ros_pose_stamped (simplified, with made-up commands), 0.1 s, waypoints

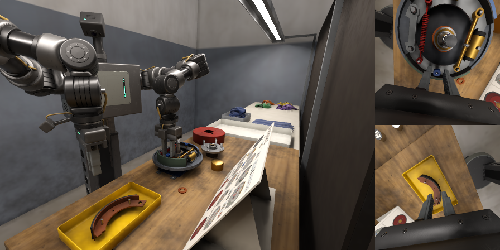R 550 -225 172, 0 0 -100, -100 5 0, 22. L 487 84 101, 0 0 -100, 97 25 0, 28. Base. Camera 1039 -355 425, -68 68 -27, 70 71 2
right_pose: {position: {x: 0.5502, y: -0.2251, z: 0.1725}, orientation: {x: 0.689, y: -0.724, z: 0.000, w: 0.000}}
right_gripper: {position: 0.0220}
left_pose: {position: {x: 0.4871, y: 0.0844, z: 0.1007}, orientation: {x: 0.614, y: 0.789, z: 0.001, w: 0.001}}
left_gripper: {position: 0.0277}
base: {forward: 0.0000, left: 0.0000, turn_left: 0.000}

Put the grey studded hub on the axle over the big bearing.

right_pose: {position: {x: 0.5497, y: -0.2245, z: 0.1725}, orientation: {x: 0.689, y: -0.724, z: 0.000, w: 0.000}}
left_pose: {position: {x: 0.4871, y: 0.0844, z: 0.1307}, orientation: {x: 0.619, y: 0.785, z: -0.001, w: -0.001}}
base: {forward: -0.0011, left: 0.0000, turn_left: -0.001}
